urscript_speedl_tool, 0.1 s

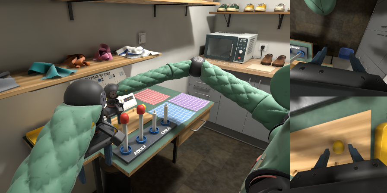R -177 596 908, 0 100 0, -67 0 -74, 59. L -132 382 370, 0 100 0, -68 0 -74, 71. Base. Camera 645, 0 42 91, 100 0 0

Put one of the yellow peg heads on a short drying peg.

speedl(in_tool([-0.009, 0.001, 0.064, 0.00, 0.00, 0.00]), a=5) # right
rq_move(117) # right
speedl(in_tool([0.000, 0.000, 0.000, 0.00, 0.00, 0.00]), a=5) # left
rq_move(91) # left
set_base([0.000, 0.000, 0.00])
